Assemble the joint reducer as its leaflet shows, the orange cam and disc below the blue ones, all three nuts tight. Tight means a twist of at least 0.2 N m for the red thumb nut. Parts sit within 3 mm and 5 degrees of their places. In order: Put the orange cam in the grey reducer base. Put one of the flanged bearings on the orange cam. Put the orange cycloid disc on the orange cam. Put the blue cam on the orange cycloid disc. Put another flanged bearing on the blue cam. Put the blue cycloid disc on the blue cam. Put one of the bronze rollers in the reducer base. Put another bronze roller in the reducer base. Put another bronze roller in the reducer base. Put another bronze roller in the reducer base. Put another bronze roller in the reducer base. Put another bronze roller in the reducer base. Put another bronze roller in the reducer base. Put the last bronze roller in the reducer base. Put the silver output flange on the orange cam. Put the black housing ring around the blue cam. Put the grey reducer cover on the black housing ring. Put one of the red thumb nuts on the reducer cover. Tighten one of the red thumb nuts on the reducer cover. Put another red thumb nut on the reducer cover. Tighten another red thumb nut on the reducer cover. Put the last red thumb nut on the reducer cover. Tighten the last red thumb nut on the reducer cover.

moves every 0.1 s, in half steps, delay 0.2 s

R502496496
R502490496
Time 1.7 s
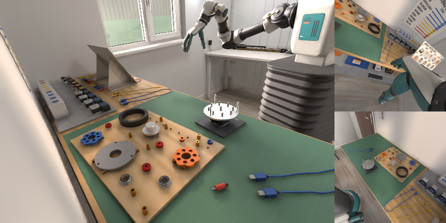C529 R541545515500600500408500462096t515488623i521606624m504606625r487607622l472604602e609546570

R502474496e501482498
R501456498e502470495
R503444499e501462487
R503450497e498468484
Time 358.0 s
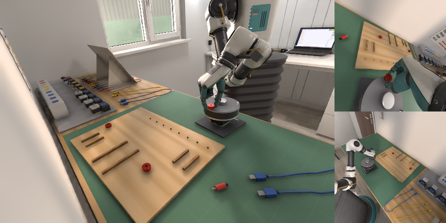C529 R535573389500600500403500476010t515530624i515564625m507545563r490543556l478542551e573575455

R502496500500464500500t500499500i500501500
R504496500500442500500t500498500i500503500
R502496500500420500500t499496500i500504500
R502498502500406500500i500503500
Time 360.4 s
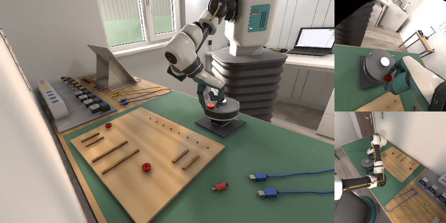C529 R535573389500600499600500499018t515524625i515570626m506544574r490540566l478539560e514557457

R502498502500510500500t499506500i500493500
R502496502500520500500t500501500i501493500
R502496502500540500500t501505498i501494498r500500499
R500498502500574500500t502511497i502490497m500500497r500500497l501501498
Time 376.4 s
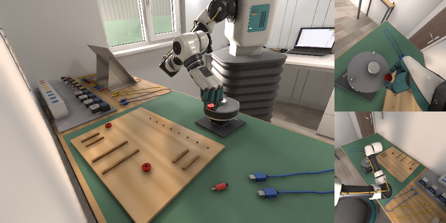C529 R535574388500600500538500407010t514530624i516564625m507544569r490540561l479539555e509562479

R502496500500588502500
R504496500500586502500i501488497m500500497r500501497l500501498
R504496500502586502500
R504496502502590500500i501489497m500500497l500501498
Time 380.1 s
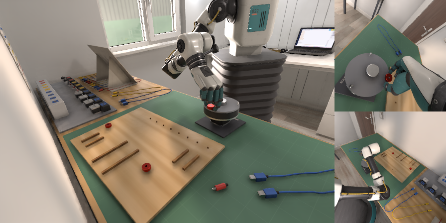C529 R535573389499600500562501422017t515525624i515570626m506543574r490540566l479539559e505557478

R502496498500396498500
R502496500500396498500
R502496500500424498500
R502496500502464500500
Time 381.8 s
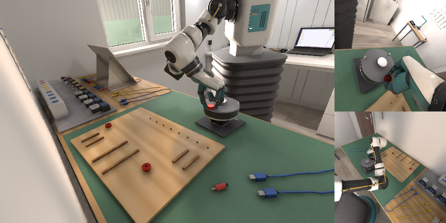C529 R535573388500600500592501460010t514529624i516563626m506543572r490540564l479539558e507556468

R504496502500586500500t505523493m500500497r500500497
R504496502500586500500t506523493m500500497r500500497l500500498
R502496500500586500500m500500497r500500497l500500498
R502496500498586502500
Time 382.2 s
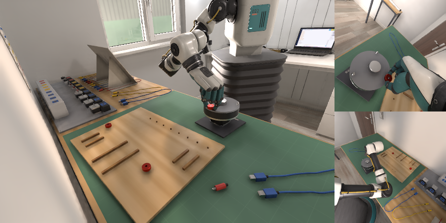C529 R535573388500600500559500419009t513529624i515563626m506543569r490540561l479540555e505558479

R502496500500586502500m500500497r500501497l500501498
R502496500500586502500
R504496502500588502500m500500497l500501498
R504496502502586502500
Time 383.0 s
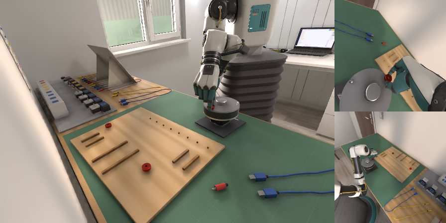C529 R535573388501600499445500417009t515529624i515563626m506544563r490542556l478542551e561579465

R506496502502584500500
R506496502502576500500
R506496502502546502500
R506496500
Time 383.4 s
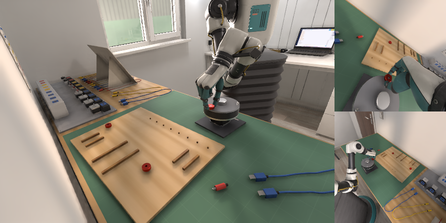C529 R535573388501600499407500462009t515529624i515563626m506545563r490542556l478542551e572575457

R504496502502502500500
hold
hold
R504496500500494500500t504521493i504479492r500501500
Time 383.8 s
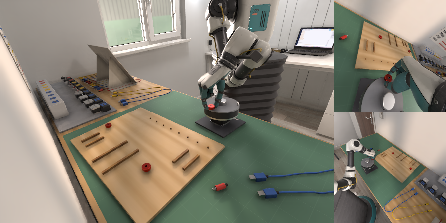C529 R535573389500600500403500475009t515530624i515563626m506545563r490542556l478542551e573575455

R504496500500484500500t502510497i502490497
R504496502500464500500t500499500i500501500r500499500
R504496500500442500500t499497500i499502500r500499500
R504496500500420500500t500495500i500504500
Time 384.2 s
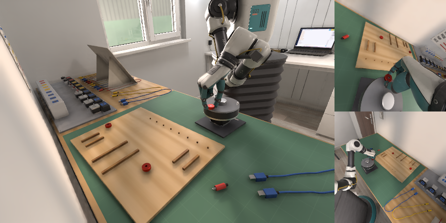C529 R535573389500600500407500464011t515529624i515565626m506545563r490542556l478542551e572576457

R502498502500406500500t500495500i500504500m500500502r500499502l500499501
R502496504500404500500t500497500i500504499m500499507r500499506l501498505
R502496502500408500500t500499500i500501500m500498508r500499505l500498504
R502496502500412500500m500499507l501498504
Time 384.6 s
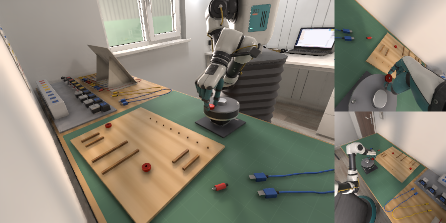C529 R535573388500600500444500417018t515524625i515570626m506544565r490541558l478541552e559579465

R502496500498414498500i500499500m500500505r500500502l501498503
R504496502500416498500m500501503r500500502l501499503
R504498504500414498500r500500502
R504498502500410498500m500501501r500500502
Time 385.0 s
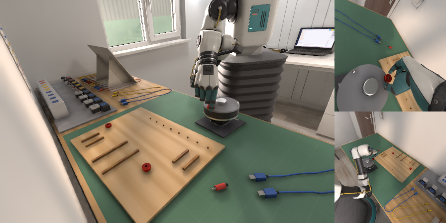C529 R535573388499600500502500400018t515524624i515569626m507543573r490540563l479538557e528574475

R504498502502406496500r500500502l500500501
R504496500502402496500r500500502l500500501
R502496498500398498500
R500496498498396498500
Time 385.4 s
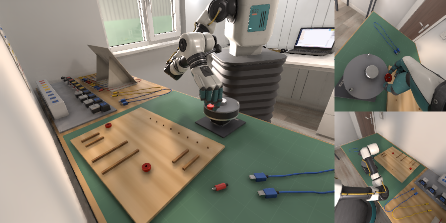C529 R535574389499600501556501417018t515524624i515569625m507544574r490540565l479539559e505557477

R502496498500396498500
R502496500500398498500
R504496500500428498500
hold
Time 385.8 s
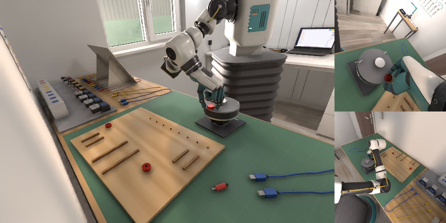C529 R535573388500600500597500476018t515524624i515569625m507544574r490540566l479539559e511557461

R500496502502492502500
hold
R502496502500500500500
hold
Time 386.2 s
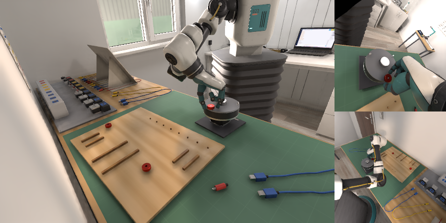C529 R535573388500600500600500500018t515524624i515569625m507544574r490540566l479539559e514557457

hold
R502496502500504500500t500505500i500495500
R502496502500508500500
R502496502500516500500t500505500i500494500
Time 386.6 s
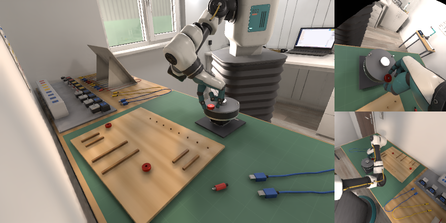C529 R535573388500600500600500499018t515524624i515569625m507544574r490540566l479539559e514557457

R502496502500530500500t500500499i501494500
R502498502500554502500t500505499i500495499
R502498502500574502500t501514496i502488496m500500498r500500498l500501499
R502498502500582500500t502522493i503481492m500500497r500500497l501500497
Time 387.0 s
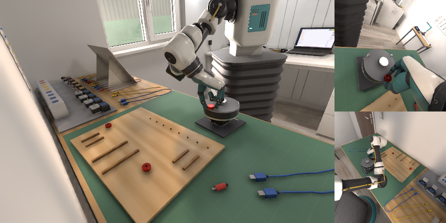C529 R535573388500600500598500482013t515526624i515564626m507544574r490540566l479539559e510556463

R502496502498586500500t504523493i504479492m500500497l501501497
R502496502498586500500m500500497r500500497
R502496502498586500500i503479492m500500497r500500497l501501498
R504496502500586500500i502478492m500500497l500500498
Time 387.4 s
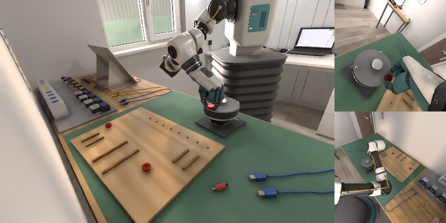C529 R535573388500600500567500426009t513530624i517563625m507544570r490540563l479539556e504556477

R504496500500588500500m500500497r500500497l500500498
R504496500500586502500
R502496500500586502500m500500497r500501497l500501498
R502496500500588502500
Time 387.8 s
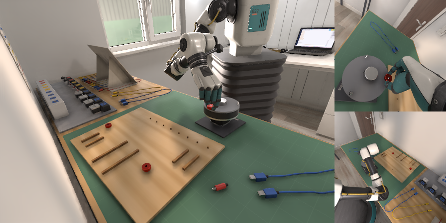C529 R535573388501600500521500402009t514530624i515563625m507544567r490540560l479540554e520570477

R504496500502588502500i504479492m500500497l500501498
R504496502502586502500
R504496502502586502500t504522492m500501498r500501499l500501499
R504496502502586502500
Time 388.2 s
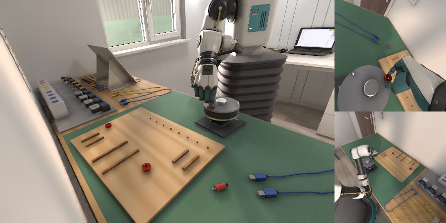C529 R535573388501600499461500408009t514529624i516563625m507544564r490541557l478541552e553580467

R504496500502586502500
R504496500502586500500t505522493r499501499
R506496500500580500500
R506496500500552502500
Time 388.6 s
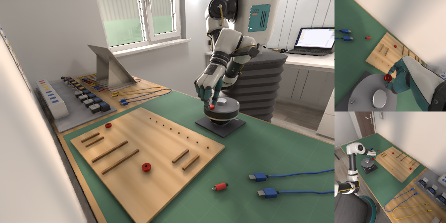C529 R535573389501600500412500453010t514530624i517563625m507545563r490542556l478542551e571577459

R504496500502522502500t506522493
hold
hold
hold
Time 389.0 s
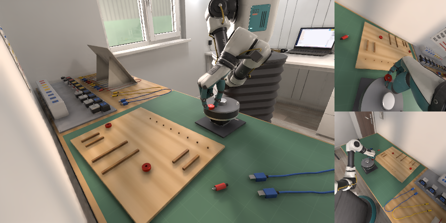C529 R535573389500600500403500475010t514530624i517563625m507545563r490542556l478542551e573575455

R504496500500494500500t503511497i500489497
R504496500500484500500t499500500i500499500
R504496500500464500500t500498500i501502500
R504496502500442500500t500496500i501504500
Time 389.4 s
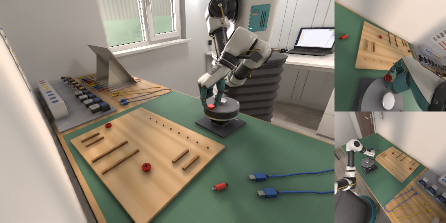C529 R535573388500600500404500473010t514529624i516564626m507545563r490542556l478542551e573575456

R502496502500420500500t501496500
R502498504500408500500t500497500i500502500
R502496504500406500500m500499503r500499502l500499502
R502496502498410500500t500499500i499501500m500498507r500499504l501498503
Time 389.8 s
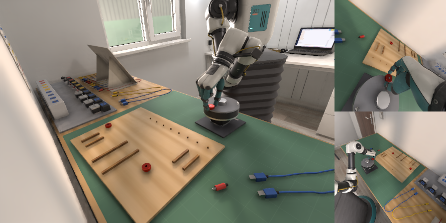C529 R535573388500600500431500427017t514525624i517568626m507545563r490542556l478542551e565579463

R502496500498412498500t501500500m500498508r501497505l501498506
R502496500500414498500m499499507r500499506l500499504
R502496502500416498500i499500500m499500505l500500502
R504496504500414498500m500500502r500501503l500500502
